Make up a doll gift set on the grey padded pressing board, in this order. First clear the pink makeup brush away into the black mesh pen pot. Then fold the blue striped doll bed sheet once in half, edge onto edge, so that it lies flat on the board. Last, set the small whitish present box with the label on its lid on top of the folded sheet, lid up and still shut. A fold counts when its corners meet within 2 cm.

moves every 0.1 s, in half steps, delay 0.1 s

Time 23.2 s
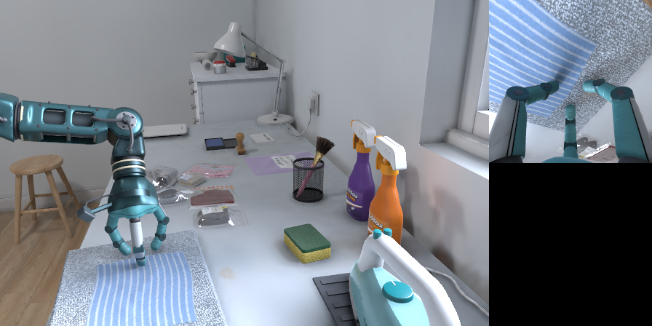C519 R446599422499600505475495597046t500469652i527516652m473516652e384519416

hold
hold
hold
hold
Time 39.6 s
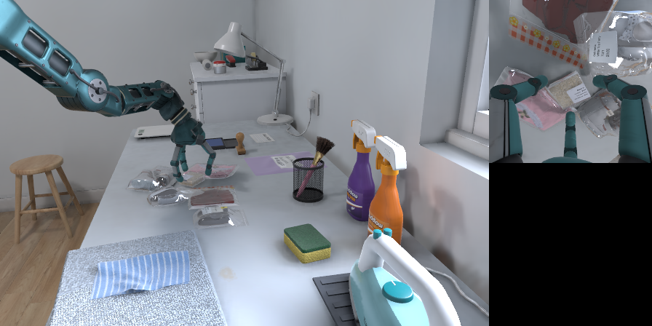C519 R459600528500600500400500503083t500450652i543525652m457525652e412526472

R500512500
hold
hold
hold
R500502500t500506500i495497500m505497500
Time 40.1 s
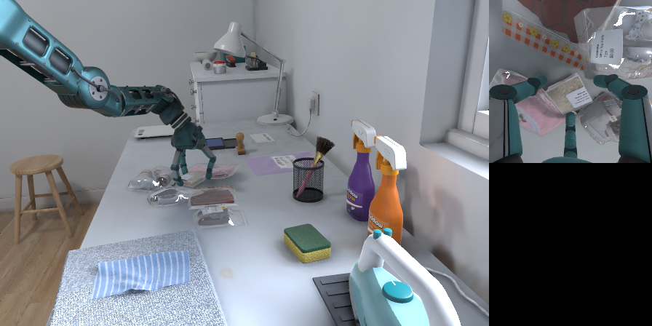C519 R459602528500600500400500503084t500449652i544525652m456525652e413526472

R500504500t500511500i490494500m510494500
Rt500512500i490494500m510494500
Rt500511500i490494500m510494500
Rt500504500i490494500m503498500
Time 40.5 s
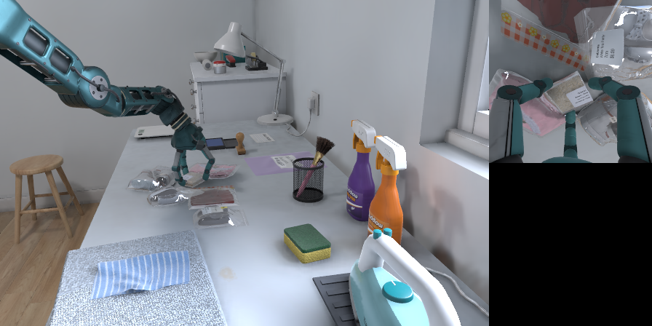C519 R459602528500600500400500503062t500461652i533519652m465520653e413525472

Rt500498500i490494500m499500500
Rt500504499i498499499m505497498
Rt500507499i498499498m509495498
Ri501500499m508495498
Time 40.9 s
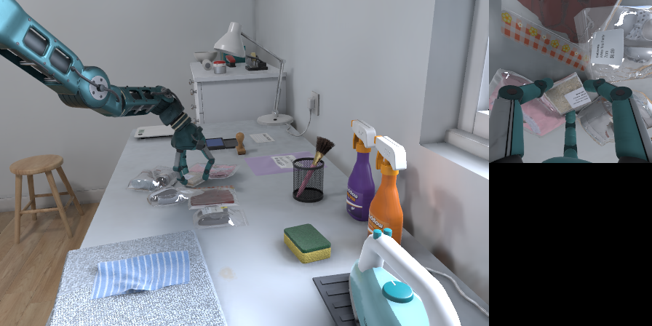C519 R459602528500600500400500503059t500461653i529517652m465520653e413525472

Rt500505499i499499499
R499496498m506495499
R500474493500504500500m506495499
R499450482500508500500m506495499
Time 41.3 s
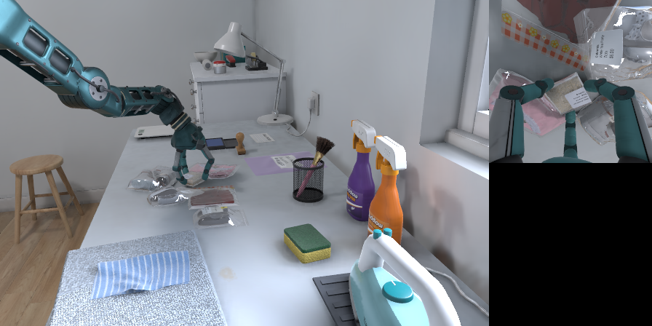C519 R459600527500600500400500504058t500461653i529517652m465520653e412527471

R497440455500512500500m506495499
R494444425500516500500m506495499
R492454398500522500500m506494498
R491466385498524501500m506494498
